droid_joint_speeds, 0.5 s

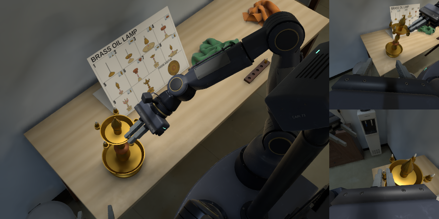R joints -24 26 16 114 53 17 88, 381 151 281, 18 81 -56, 98 -22 0, 11. L joints 5 -29 -49 123 25 62 77, 269 375 289, 69 -44 -57, -53 -85 0, 69. Torso joints 499. Base. Camera -48 428 1199, 39 -39 -84, -70 -71 0

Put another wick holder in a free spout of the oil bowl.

[0.02, 0.00, 0.01, 0.01, 0.01, 0.00, -0.02, 1.00, 0.00, 0.00, 0.00, 0.00, 0.00, 0.00, 0.00, 0.37, 0.000, 0.000, 0.000, 0.000]
